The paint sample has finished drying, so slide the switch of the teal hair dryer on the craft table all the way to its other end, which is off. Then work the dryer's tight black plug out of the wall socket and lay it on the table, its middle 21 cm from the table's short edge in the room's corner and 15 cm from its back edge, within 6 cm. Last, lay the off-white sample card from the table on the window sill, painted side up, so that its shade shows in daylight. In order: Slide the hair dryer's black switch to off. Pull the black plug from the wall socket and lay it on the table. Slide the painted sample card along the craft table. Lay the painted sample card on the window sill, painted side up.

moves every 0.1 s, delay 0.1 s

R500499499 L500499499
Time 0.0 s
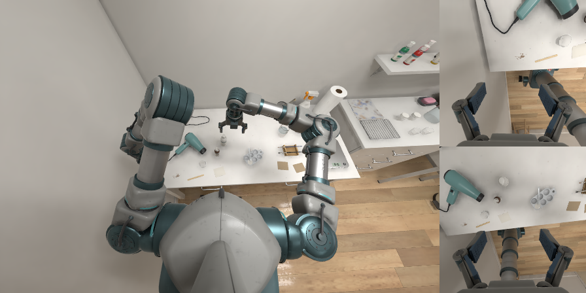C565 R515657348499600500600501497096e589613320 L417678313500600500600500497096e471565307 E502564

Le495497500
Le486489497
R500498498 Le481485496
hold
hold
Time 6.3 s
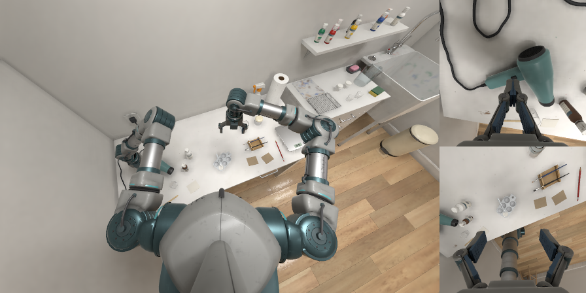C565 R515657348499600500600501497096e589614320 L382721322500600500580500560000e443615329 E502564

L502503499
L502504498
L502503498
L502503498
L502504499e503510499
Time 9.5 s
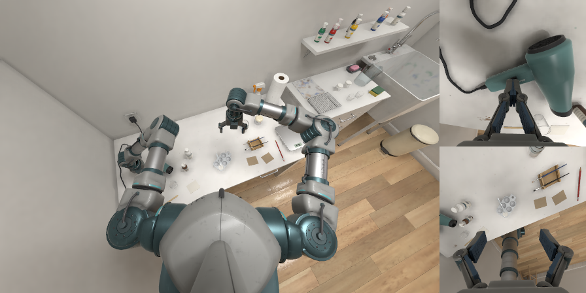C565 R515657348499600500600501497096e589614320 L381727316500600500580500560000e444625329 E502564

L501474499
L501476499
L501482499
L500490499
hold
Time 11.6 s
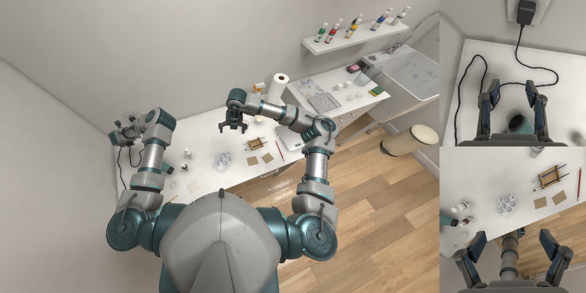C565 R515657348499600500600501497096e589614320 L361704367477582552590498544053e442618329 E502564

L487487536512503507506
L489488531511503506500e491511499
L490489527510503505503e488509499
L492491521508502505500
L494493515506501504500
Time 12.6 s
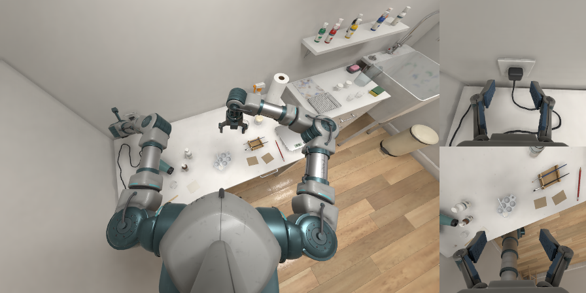C565 R515657348499600500600501497096e589614320 L353697389471565571593500538067e436623328 E502564

L500516512501501500490
L498518514
L498516513500500501496
L498512511e486512496
L497508508
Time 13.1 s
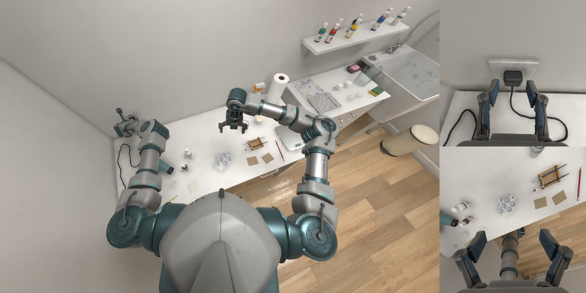C565 R515657348499600500600501497096e589614319 L352707396471564571593500537053e430631326 E502564

L499502504
L501499500
hold
L501497499501500500460
L501498499501500500460
L501498498500500500460
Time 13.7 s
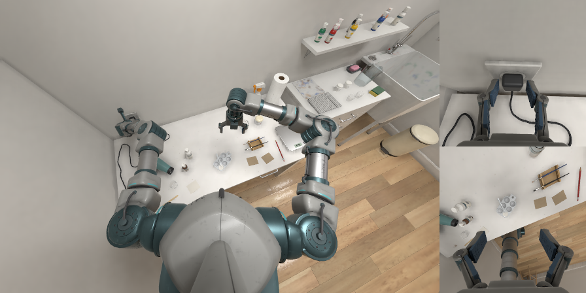C565 R515657348499600500600501497096e589614320 L351708398471564572593500537046e429633326 E502564

L501498498500500500461
hold
hold
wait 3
L502498497499500500500
L503498495
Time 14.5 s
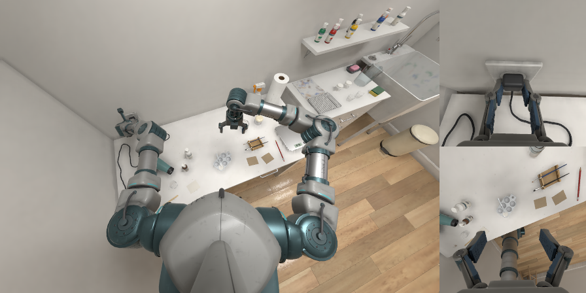C565 R515657348499600500600501497096e589614320 L351708398471564572593500537035e429633326 E502564

L504498493
L505498490
L506498488
L506497486
L507497484
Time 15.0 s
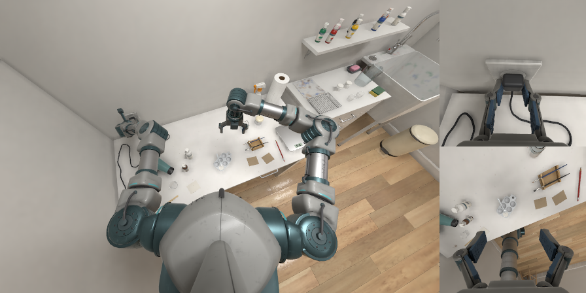C565 R516657348500600500600500497096e591614319 L352708396471564572593500537035e433632326 E502564

L506497486
L505498489
L505499488499500499500
L507501482498498498500e505495502
L508502477497496497500e508492502
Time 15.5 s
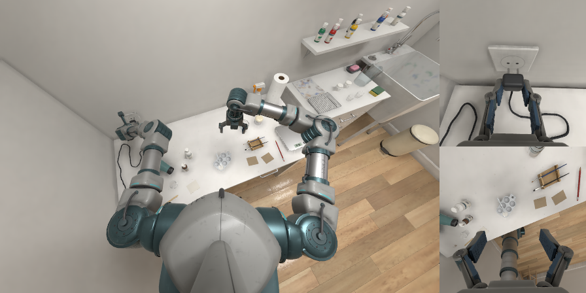C565 R515657348499600500600501497096e589614319 L354708389471565570593500538035e436630327 E502564

L509505478495492494500e506490502
L507508481492489492500
L506510484491487491500
L505509485491487490500e497490501
L505508485491487490500e497495501
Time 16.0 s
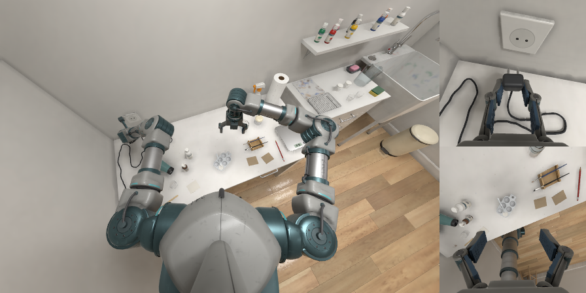C565 R515658348499600500600501497096e589614320 L358713379469576556583493555035e438625328 E502564

L505509485490487491500e499499500
L506509485490487491500e498503500
L506509485491487491500
L505510486491487491500
L504510488491486491500
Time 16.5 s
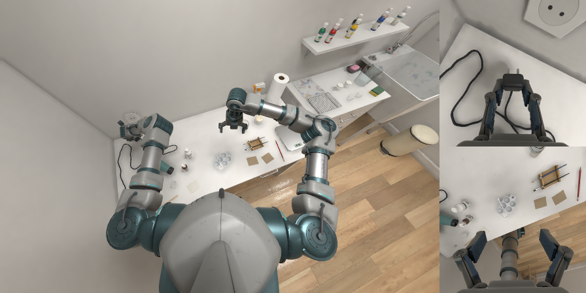C565 R515657348499600500600501497096e589614320 L360719372473590534566492575035e437624328 E502564

L504512490491486491500
L504513491491487491500
L504512492492488491500
L503511493493489492500
L503510494494490493500
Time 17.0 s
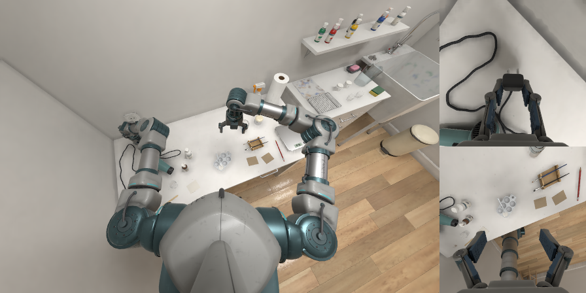C565 R515657348499600500600501497096e589614320 L362726368483598513545496589035e431631327 E502564

L502508494495491494500
L502505496496493495500
L502504497497495496500
L502501497498497498500
hold
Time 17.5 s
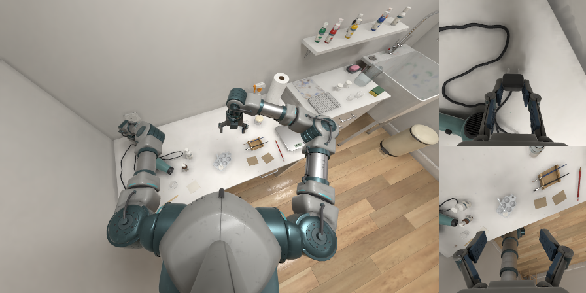C565 R515657348499600500600501497096e589614320 L363731365492600502532501595035e425636324 E502564

L502498499
hold
hold
L501500499501500500500
L502502499
L502504499
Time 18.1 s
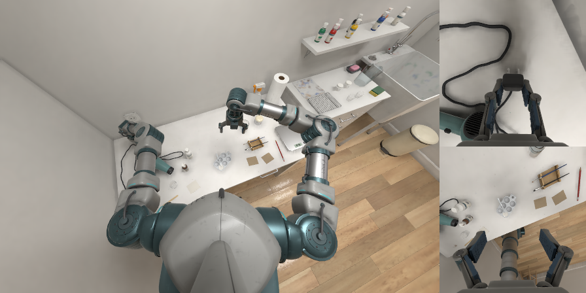C565 R515657348499600500600501497096e589614320 L363732366492600503532500595035e425637324 E502564

L502504499
L501503499
L501503499
L501503498
L501504498
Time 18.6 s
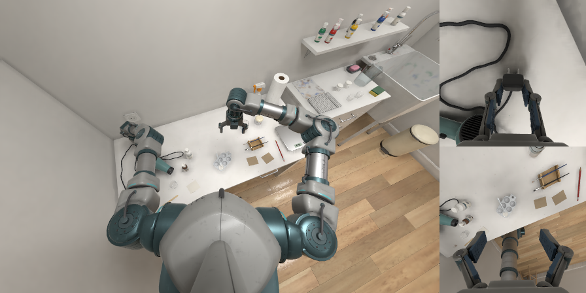C565 R515657348499600500600501497096e589614320 L363735366492600503532500595035e424639323 E502564

L501505498
L501496498
hold
L502497499
hold
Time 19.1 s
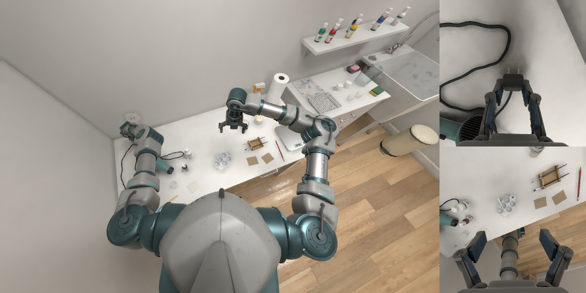C565 R515657348499600500600501497096e589614320 L363734366492600503532500595035e424639324 E502564

hold
hold
L501499498501499501525
hold
hold
hold
